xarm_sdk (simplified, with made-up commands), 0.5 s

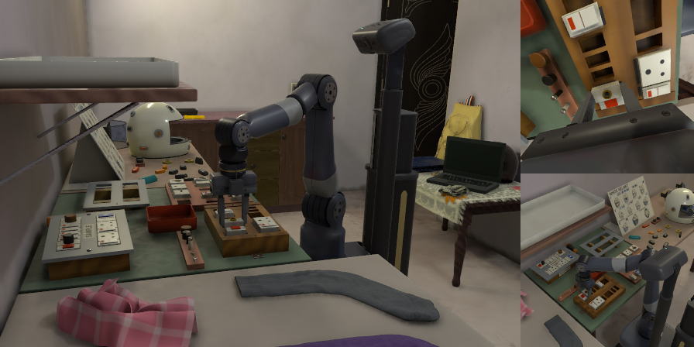R 391 206 50, 0 0 -100, -100 -3 0, 47. Base. Camera 614 1330 462, -24 -94 -25, -97 25 1
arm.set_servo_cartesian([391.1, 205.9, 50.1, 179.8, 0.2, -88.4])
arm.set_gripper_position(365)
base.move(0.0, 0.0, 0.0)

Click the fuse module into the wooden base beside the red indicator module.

arm.set_servo_cartesian([390.3, 204.7, 31.6, 179.7, -0.1, -88.4])
arm.set_gripper_position(290)
base.move(-0.1, 0.0, 0.0)
